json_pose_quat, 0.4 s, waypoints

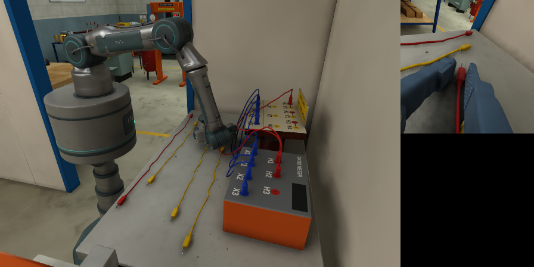R 495 -6 21, -22 92 -33, 95 28 15, 20. Base. Camera 503 -1032 532, -2 89 -46, 100 1 -2
{"arm": {"position": [0.495, -0.006, 0.021], "rotation": [0.426, -0.453, -0.677, -0.393], "gripper": 0.020}, "base": [0.000, 0.000, 0.000]}

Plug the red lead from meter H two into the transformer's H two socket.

{"arm": {"position": [0.494, -0.006, 0.021], "rotation": [0.422, -0.455, -0.680, -0.389], "gripper": 0.000}}
